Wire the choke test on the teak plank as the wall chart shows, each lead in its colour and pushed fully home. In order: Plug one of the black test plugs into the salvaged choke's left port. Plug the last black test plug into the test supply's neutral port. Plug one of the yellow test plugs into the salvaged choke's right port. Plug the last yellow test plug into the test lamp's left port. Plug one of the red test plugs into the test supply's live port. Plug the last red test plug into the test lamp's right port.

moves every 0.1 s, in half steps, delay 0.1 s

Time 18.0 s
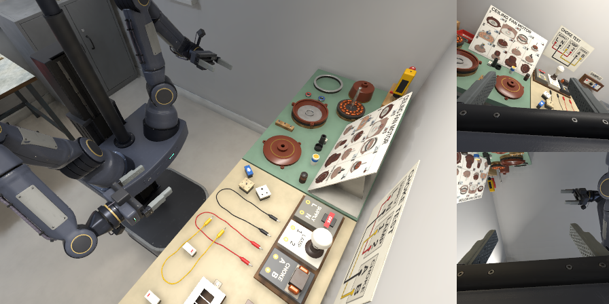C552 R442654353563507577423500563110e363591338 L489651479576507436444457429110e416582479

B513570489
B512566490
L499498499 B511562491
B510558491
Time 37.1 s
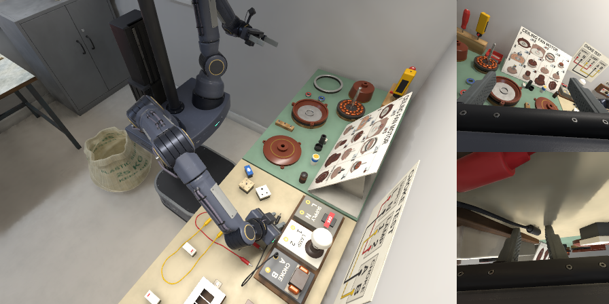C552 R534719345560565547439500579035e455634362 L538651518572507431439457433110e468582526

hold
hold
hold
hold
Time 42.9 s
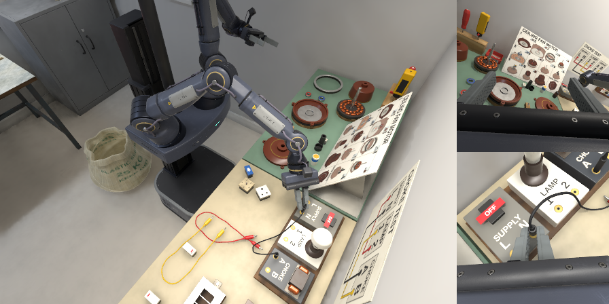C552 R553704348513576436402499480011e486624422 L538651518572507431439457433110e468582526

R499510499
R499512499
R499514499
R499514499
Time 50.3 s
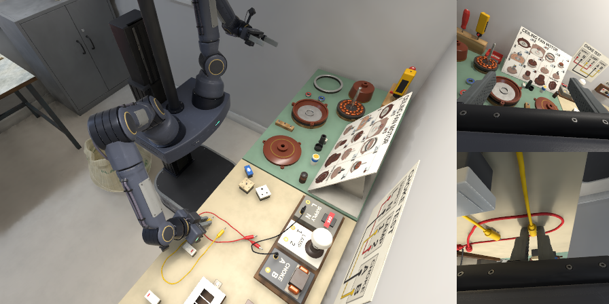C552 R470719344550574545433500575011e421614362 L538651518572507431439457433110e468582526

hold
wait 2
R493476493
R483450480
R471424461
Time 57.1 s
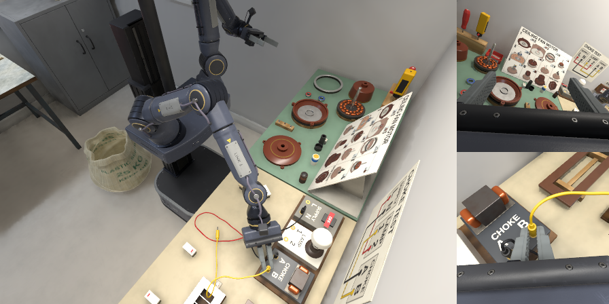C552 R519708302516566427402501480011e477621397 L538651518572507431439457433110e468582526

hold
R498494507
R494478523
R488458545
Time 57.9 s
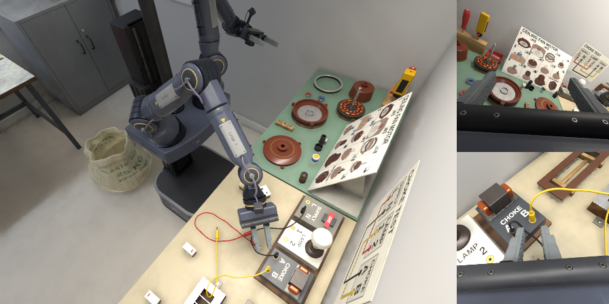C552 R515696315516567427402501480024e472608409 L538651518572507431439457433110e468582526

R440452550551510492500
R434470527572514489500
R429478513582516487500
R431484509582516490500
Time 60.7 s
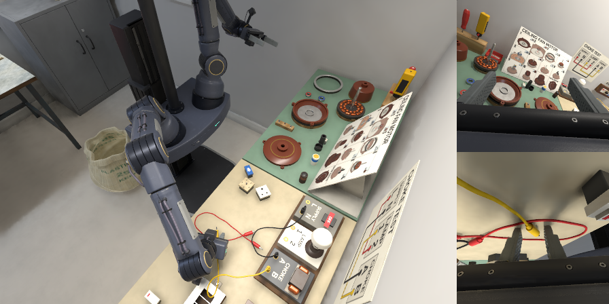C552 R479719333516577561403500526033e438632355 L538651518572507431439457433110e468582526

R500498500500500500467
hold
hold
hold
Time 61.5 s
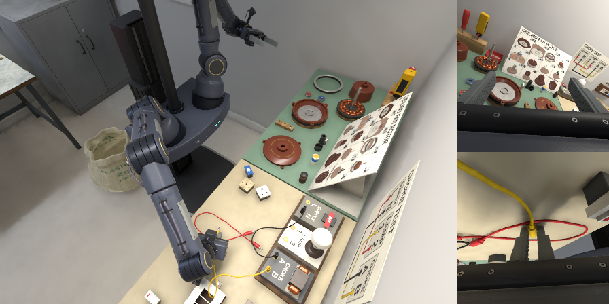C552 R479719332516577562403500526011e439633355 L538651518572507431439457433110e468582526

hold
hold
R497472503
R499442504
R499406504496498499500
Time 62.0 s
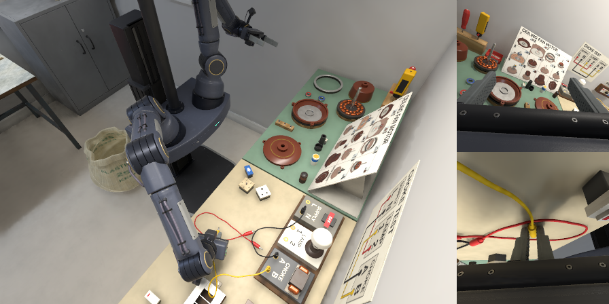C552 R479718333516577562403500526011e438632356 L538651518572507431439457433110e468582526

R498386507493498498500
R504372507480496497500
R514378509468494495500
R541392513449492493500
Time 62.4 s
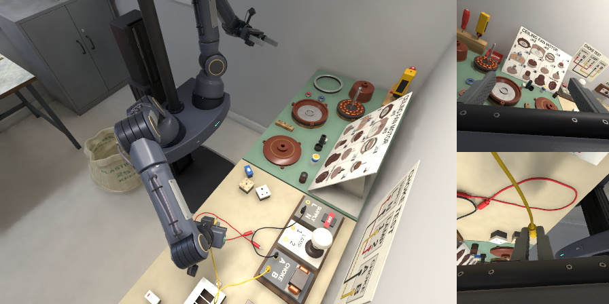C552 R479692333517583553403504523011e433611367 L538651518572507431439457433110e468582526

R570410518435488493500
R597440520431486495500
R613466516432488496500
R621486519436488497500
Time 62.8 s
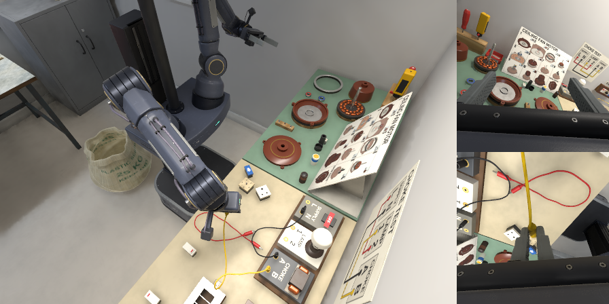C552 R496676337517598512402516510011e434596385 L538651518572507431439457433110e468582526

R624498519438488499500
R623508521438488502500
R623518523432488504500
R607536525426488507500
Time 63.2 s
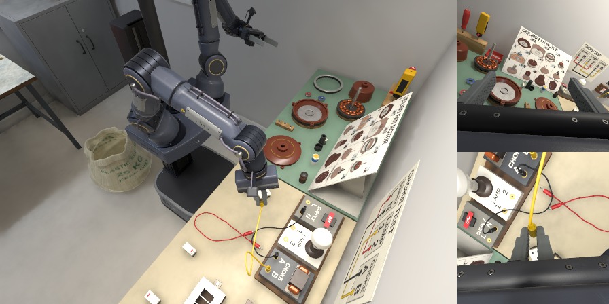C552 R522676341517594470401516494011e451596398 L538651518572507431439457433110e468582526

R589554526423488507500e626542631
R558572519433490509500
R531582509446492508500
R513580488470496504500
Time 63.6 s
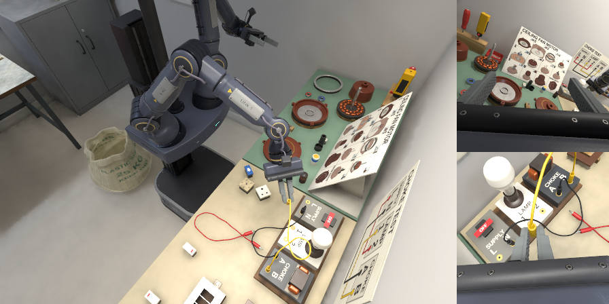C552 R538686345516572433402505481011e470604418 L538651519572507431440457433110e468582526

R508570470
R506546458
R509524458
R509508466
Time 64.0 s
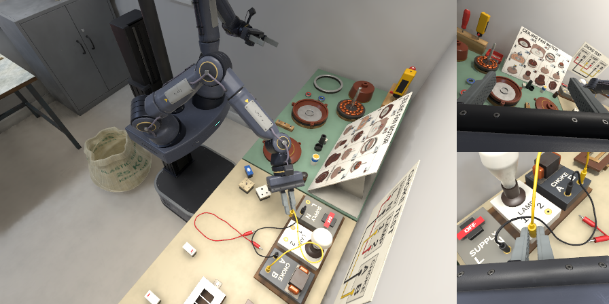C552 R542701339516563424402500479011e483618422 L538651518572507431439457433110e468582526

R506504475
R502500484
hold
hold
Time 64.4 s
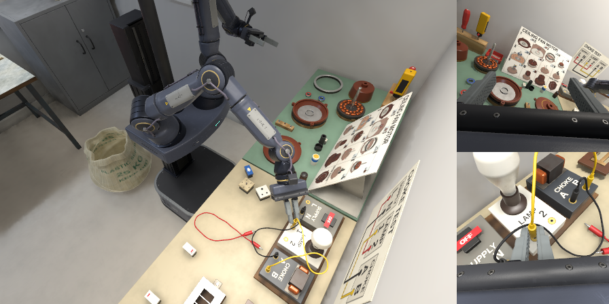C552 R543702335516563424402500479011e483619419 L538651518572507431439457433110e468582526

hold
hold
hold
hold
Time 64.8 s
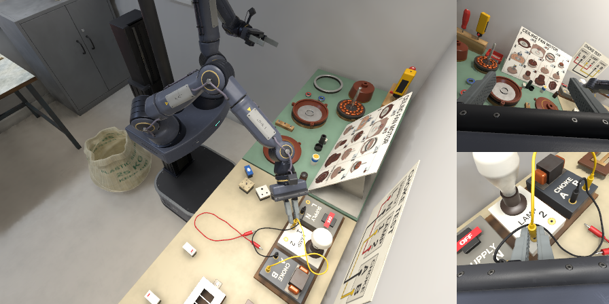C552 R543702335516563424402500479011e483619419 L538651518572507431439457433110e468582526

R496500499
hold
hold
hold
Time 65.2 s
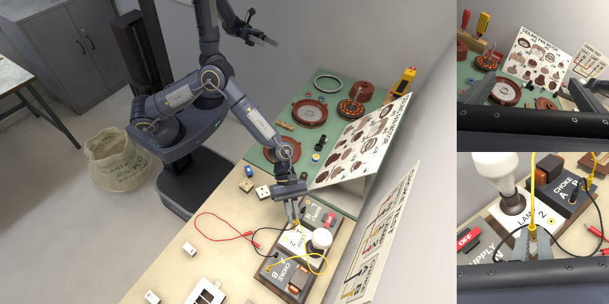C552 R543702334516563424402500479011e483619419 L538651518572507431439457433110e468582526

hold
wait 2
R499502499
R500506497
R499508499
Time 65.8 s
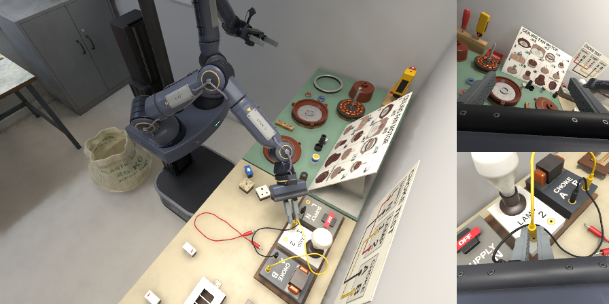C552 R543702334516563424402500479011e483619418 L538651518572507431439457433110e468582526

R497508500
R497510500
R497510500
R497510500
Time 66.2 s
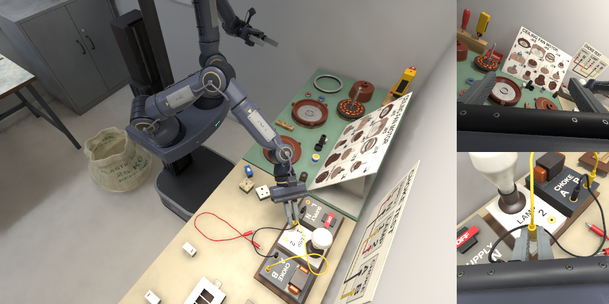C552 R543704334516563424402500479011e484621419 L538651518572507431439457433110e468582526

R499510501
R499510501
R499512501
R499512501
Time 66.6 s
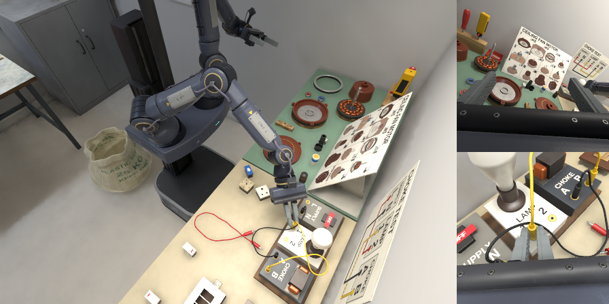C552 R543706334516563424402500479011e485622419 L538651518572507431439457433110e468582526

R497516500
R497518500
R497520500
R497518500
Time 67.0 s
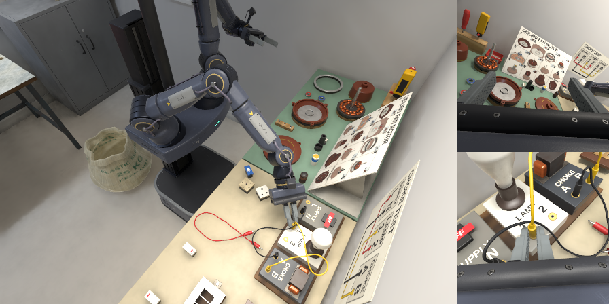C552 R543708334516562423402500479011e486624420 L538651519572507431439457433110e468582526

R499500499500500500500
R497500500503500500500
hold
hold
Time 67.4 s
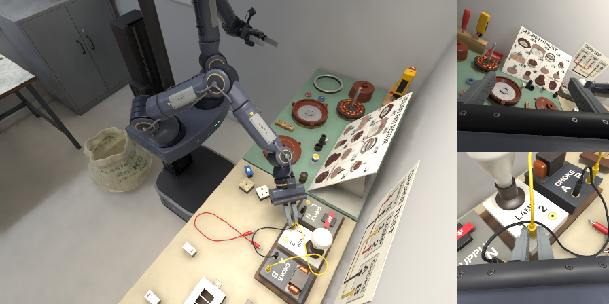C552 R543708334516562423402500479011e486624420 L539651518572507431439457433110e468582526

hold
hold
R497500500501500501514
R499500501
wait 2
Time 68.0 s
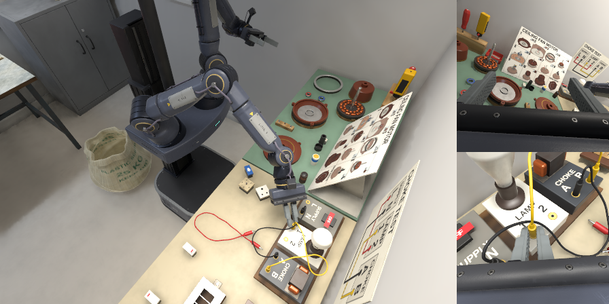C552 R543708334516563424402500479011e486624419 L538651518572507431439457433110e468582526

hold
hold
hold
R494486514
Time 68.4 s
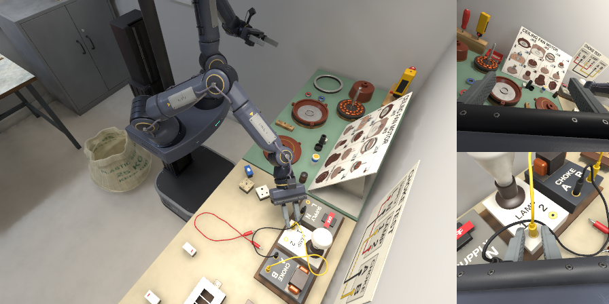C552 R543708334516563424402500479025e486624419 L538651518572507431439457433110e468582526

R490470532
R483448558
R476430579
R466422580508504500500
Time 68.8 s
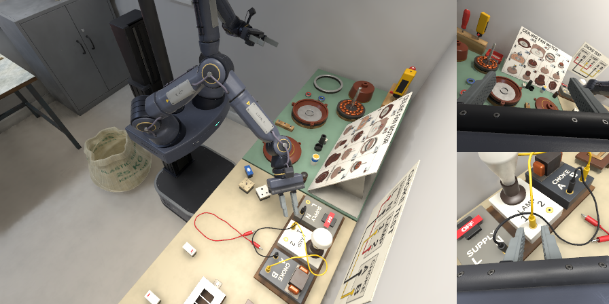C552 R541700343516563424402500479025e483618425 L538651518572507431439457433110e468582526

R454424567520510503500
R448442536538522505500
R450462509559534504500
R452478485571542501500
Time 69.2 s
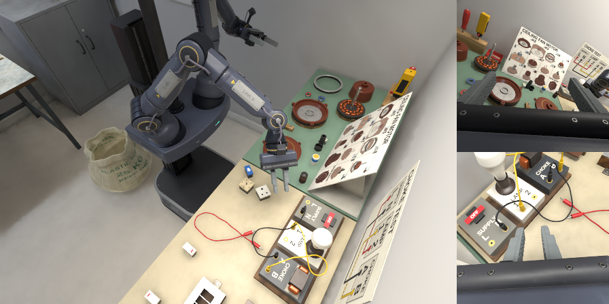C552 R531686355505581441400502494025e466600419 L538651519572507430439457433110e468582526

R452484474571544496500
R450488468571546490500
R450492465568548484500
R450494459565550479500
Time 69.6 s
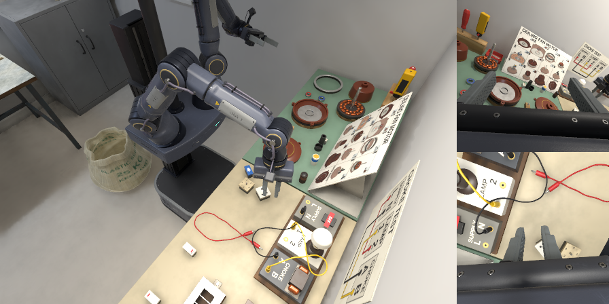C552 R522684350498598481403503524025e460601401 L538651518572507430439457433110e468582526

R450496457560552476500
R451498458556554471500
R454504461552556467500
R457510464546558461500
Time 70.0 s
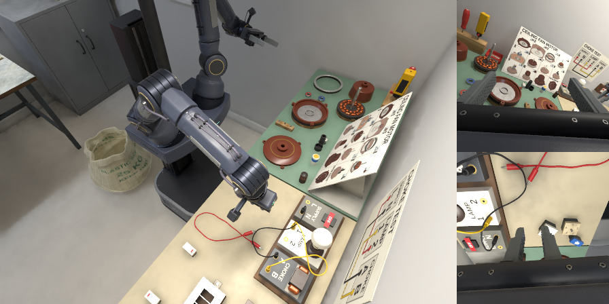C552 R512683341519596521420502560025e450604383 L538651518572507430439457433110e468582526

R461518465542558460500
R465528470536560457500
R474544475529560455500
R482566481519548465500
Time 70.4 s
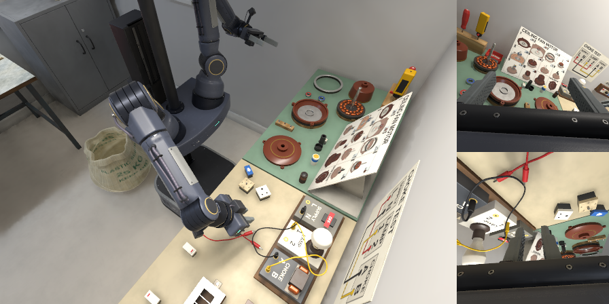C552 R505688334557577530453500588025e434605373 L538651518572507430439457433110e468582526

R490588490509526480500
R499584499503508492500
R503562503501502499500
R501532501
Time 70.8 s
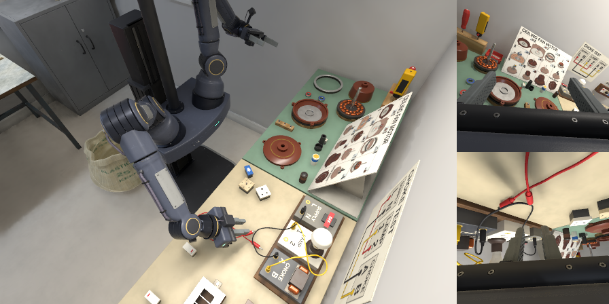C552 R503705332571566524469499595025e429611365 L538651518572507430439457433110e468582526

hold
hold
hold
hold
hold
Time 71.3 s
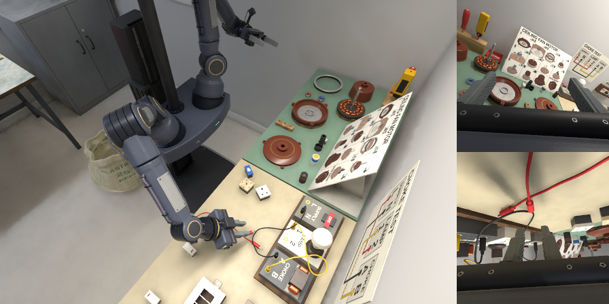C552 R504708332571566524469499595025e430614364 L538651518572507431439457433110e468582526

R500498503
hold
R500498503
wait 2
R504510504499500499500
R510522504
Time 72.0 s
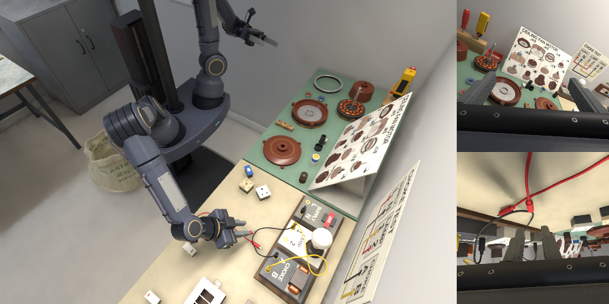C552 R504708332571566524469499595025e430614364 L538651518572507431439457433110e468582526

R510534504499500499500
R508536503
R504532501497500500500
R501526501
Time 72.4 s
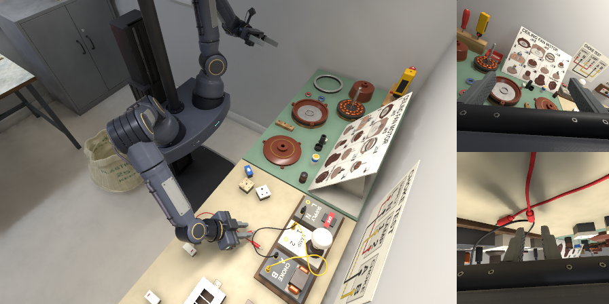C552 R506714333571566523469499595025e431618361 L538651518572507431439457433110e468582526

R499518501
R499510501
R499504501
hold
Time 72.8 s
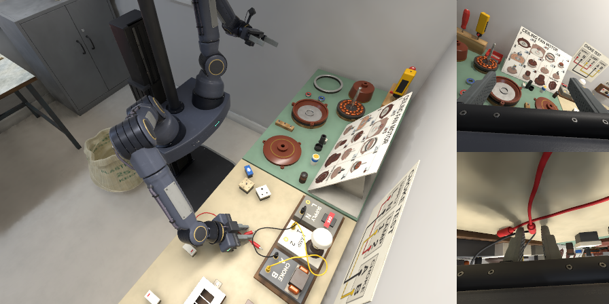C552 R506718333571566523469501595025e432620360 L538651518572507431439457433110e468582526

hold
R499498501500500500476
hold
hold
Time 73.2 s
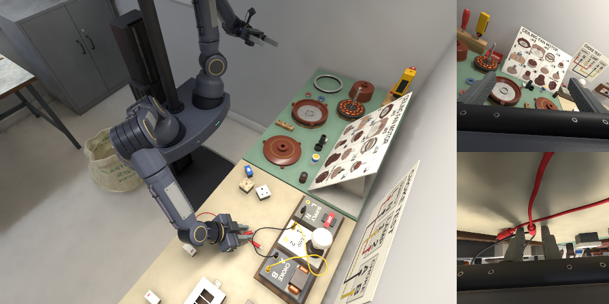C552 R506719333571566523469501595025e432621360 L538651518572507431439457433110e468582526

hold
hold
hold
hold
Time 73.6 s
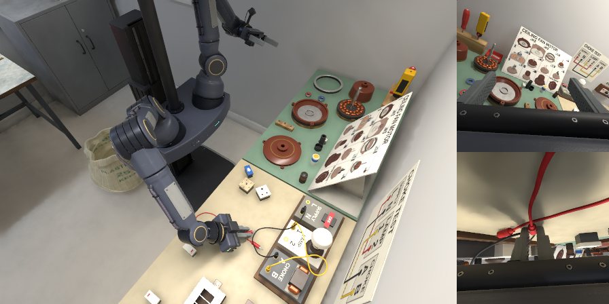C552 R506719333571566523469500595011e432621360 L538651518572507431439457433110e468582526

hold
R492470500
R480438500
R466408497500502500500
R453392495497504500500
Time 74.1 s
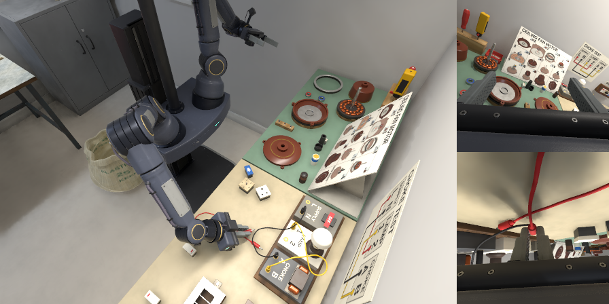C552 R504711333571566522469501595011e428613364 L538651518572507431439457433110e468582526

R443384496487510504500
R438388499477520508500
R436392500461530518500
R439400503450536526500
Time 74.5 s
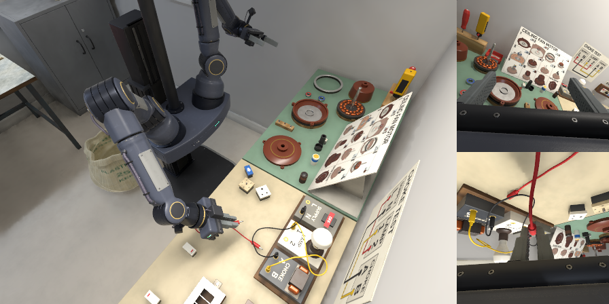C552 R494690332571570511477508597011e419599376 L538651518572507431439457433110e468582526

R455422502454528527500
R469440497463518525500
R479452493467514523500
R482452493468512522500
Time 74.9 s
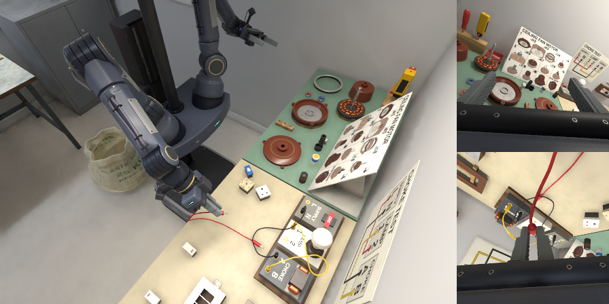C552 R483673332556579474492536593011e407586398 L538651518572507431439457433110e468582526

R478446485466506528500
R472438474463502536500
R470430463461500540500
R464418446457492547500
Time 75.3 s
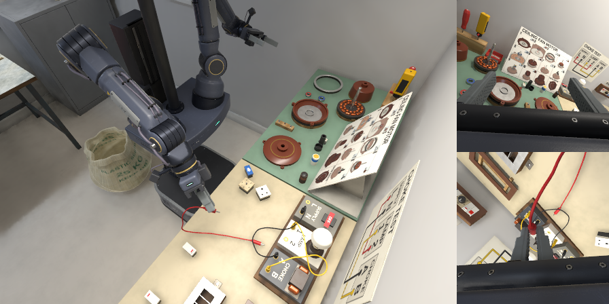C552 R479662329538579452487556582010e402585404 L538651518572507431439457433110e468582526

R460406427455480557500
R459400417456468561500
R460404416462460562500
R470420432469454557500
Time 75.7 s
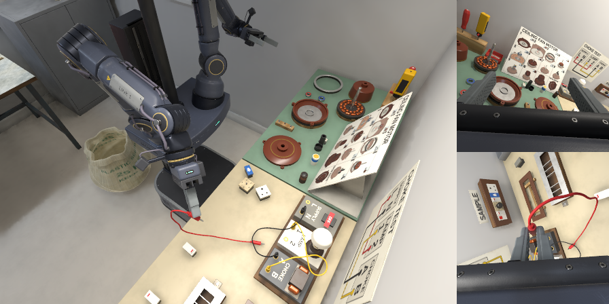C552 R470640313516570430447565554011e403585404 L538651518572507431439457433110e468582526

R484434449472448555500
R510458479478442555500
R537482509482440553500
R564508544489440552500
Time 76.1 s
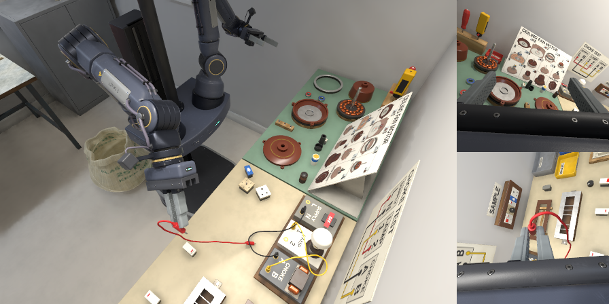C552 R468629305517564425414546520011e403585404 L538651518572507431439457433110e468582526

R584524567496438551500
R595536581502440548500
R595542584506448541500
R592544587508462528500
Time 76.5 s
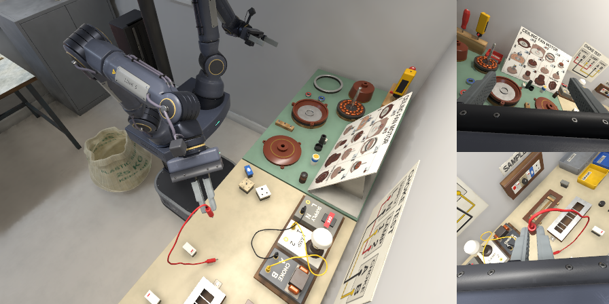C552 R487635318525570433404508473011e410584403 L538651518572507431439457433110e468582526

R592544587507476516500e558498508
R588542585503490506500
R590544585
R588546574500502500500
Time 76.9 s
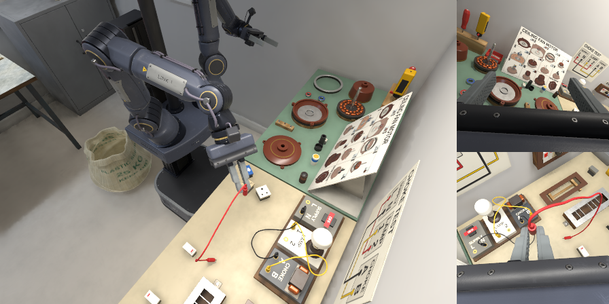C552 R506644336527575439409499459011e423584406 L538651518572507431439457433110e468582526

R594550568500504500500e596512530
R598552558500508500500
R602554549500512497500
R603558537500512497500
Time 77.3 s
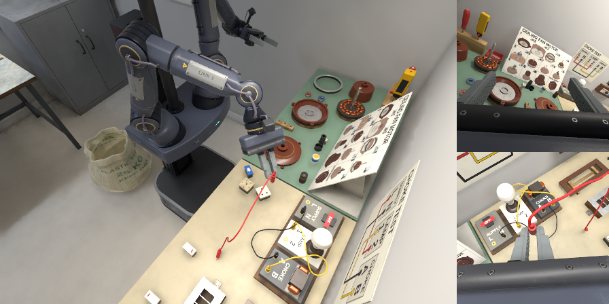C552 R527655350524575438407499463011e446589412 L538651518572507431439457433110e468582526

R605562534499512499500
R597570529500514500500
R587580524500516500500
R569592514499514499500
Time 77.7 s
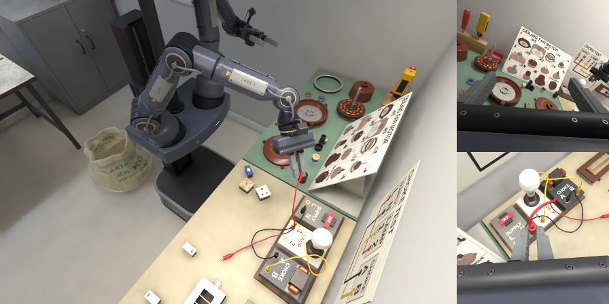C552 R547667356518575436404499472011e464599415 L538651518572507431440457433110e468582526

R549602508499510499500
R528594501
R516582499
R506568497
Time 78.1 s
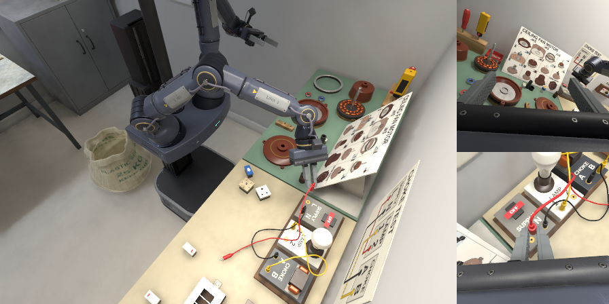C552 R559690358513575435402499480011e482618417 L538651518572507431439457433110e468582526

R501554499
R499540499
R499528499
R497514500
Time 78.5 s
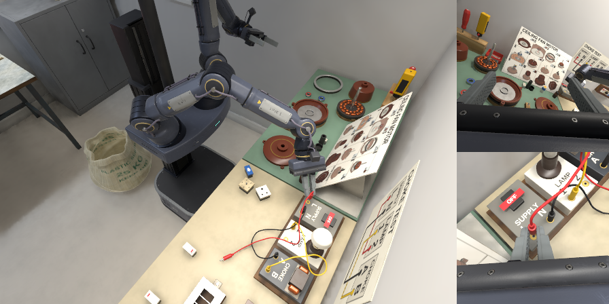C552 R560700358513575435402499479011e485622417 L538651519572507431439457433110e468582526

R497504500
hold
hold
hold
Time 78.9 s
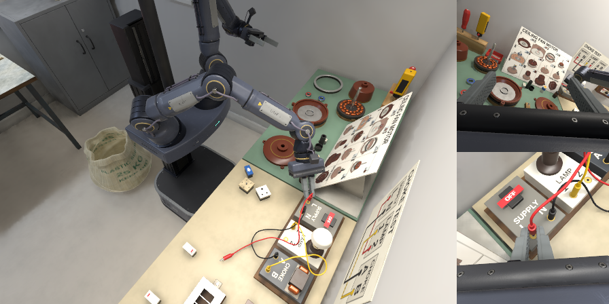C552 R560702358513575435402499479011e485623417 L538651519572507431439457433110e468582526

hold
R497498497
hold
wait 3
R499502501
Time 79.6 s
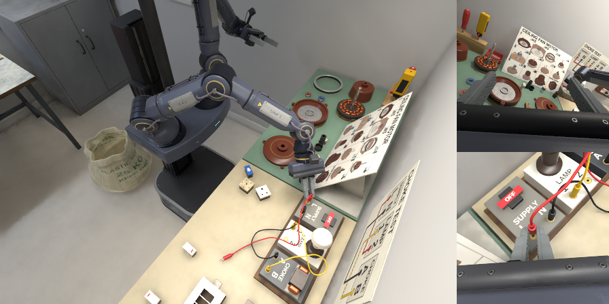C552 R560702357513575435402499479011e485623417 L538651518572507431439457433110e468582526

R500504503
R499508501
R497508500
R497508500
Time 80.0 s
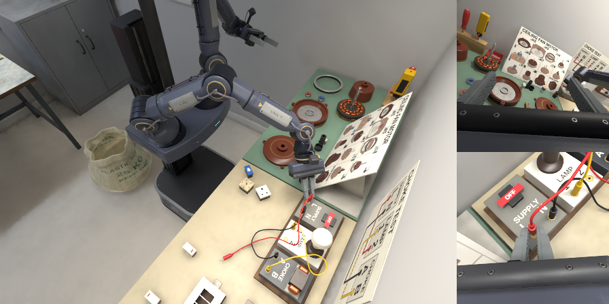C552 R560704358513575435402499479011e486624417 L538651518572507431439457433110e468582526

R497508500
R497508500
R497512500
R499512499
